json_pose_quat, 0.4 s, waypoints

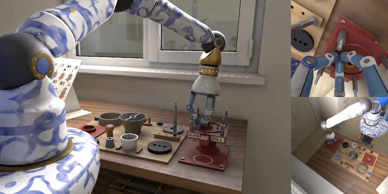R 505 -243 97, -14 6 -99, 1 -100 -7, 6, tips 0 -11 146, 9 5 146, -10 6 146. Camera -244 -387 352, 89 41 -23, 42 -91 0
{"arm": {"position": [0.505, -0.243, 0.097], "rotation": [0.032, -0.997, -0.007, 0.071], "gripper": 0.006, "thumb": [0.000, -0.011, 0.146], "index": [0.009, 0.005, 0.146], "middle": [-0.010, 0.006, 0.146]}}

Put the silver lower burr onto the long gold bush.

{"arm": {"position": [0.505, -0.242, 0.097], "rotation": [0.032, -0.997, -0.006, 0.069], "gripper": 0.013, "thumb": [0.000, -0.015, 0.146], "index": [0.013, 0.008, 0.147], "middle": [-0.013, 0.007, 0.146]}}
